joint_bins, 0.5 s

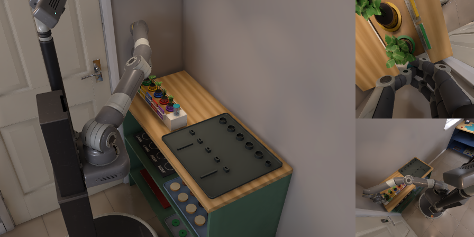R joints -42 71 65 41 -93 107 -118, 424 656 114, 0 1 -100, -95 32 0, 0, tips 0 -7 174, 30 -5 173, 0 9 177, -30 -1 173. Torso joints 742. Base. Camera -47 -1231 1309, 27 73 -62, 94 -35 0

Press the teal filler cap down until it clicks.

128 127 127 130 129 127 130 0 128 124 130 128 132 130 128 131 129 128 131 130 128 128 128 128
